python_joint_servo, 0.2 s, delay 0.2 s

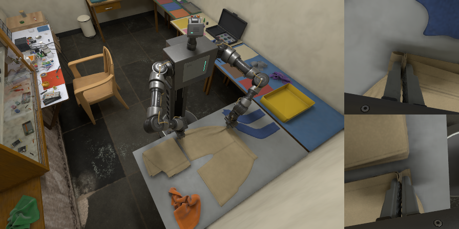R joints 76 36 -123 118 -57 -28 77, 356 -254 775, 1 0 -100, -100 -1 -1, 4. L joints 81 19 -123 93 -55 -10 73, 478 178 776, 0 0 -100, 100 0 0, 5. Torso joints 785. Base. Camera 875 -618 2038, -49 28 -83, 49 87 1
right.servo_j([1.330, 0.624, -2.145, 2.058, -0.993, -0.496, 1.335])
right.gripper.move(0.004)
left.servo_j([1.417, 0.336, -2.144, 1.621, -0.954, -0.178, 1.276])
left.gripper.move(0.005)
torso.move(0.785)
base.move(0.000, 0.000, 0.000)

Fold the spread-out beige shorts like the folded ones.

right.servo_j([1.380, 0.628, -2.127, 2.058, -1.028, -0.432, 1.344])
right.gripper.move(0.000)
left.servo_j([1.434, 0.337, -2.135, 1.610, -0.968, -0.154, 1.271])
left.gripper.move(0.000)
